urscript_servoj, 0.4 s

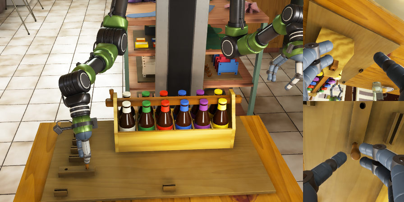R joints 9 35 61 23 -62 143, 729 -286 843, 0 0 -100, -92 -40 0, 18, tips 0 -19 145, 12 17 147, -12 16 147. L joints 35 -1 135 21 -91 -166, 441 355 988, 23 -36 -91, 85 53 0, 59, tips 0 39 145, 12 -38 147, -12 -38 147. Torso joints 616. Base. Camera 1645 1 1599, -86 -7 -51, -8 100 0
servoj([0.1597, 0.6049, 1.0657, 0.4061, -1.0851, 2.4902]) # right
rq_move(219) # right
set_thumb([0.000, -0.019, 0.145]) # right
set_index([0.012, 0.017, 0.147]) # right
set_middle([-0.012, 0.016, 0.147]) # right
servoj([0.6174, -0.0201, 2.3528, 0.3704, -1.5942, -2.8890]) # left
rq_move(135) # left
set_thumb([0.000, 0.039, 0.145]) # left
set_index([0.012, -0.038, 0.147]) # left
set_middle([-0.012, -0.038, 0.147]) # left
set_torso([0.616])
set_base([0.000, 0.000, 0.0000])

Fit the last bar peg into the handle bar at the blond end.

servoj([0.1584, 0.6032, 1.0458, 0.4110, -1.0631, 2.4805]) # right
rq_move(248) # right
set_thumb([0.000, -0.012, 0.145]) # right
set_index([0.012, 0.009, 0.147]) # right
set_middle([-0.012, 0.007, 0.147]) # right
rq_move(133) # left
set_middle([-0.012, -0.039, 0.146]) # left
set_base([0.000, 0.000, -0.0001])
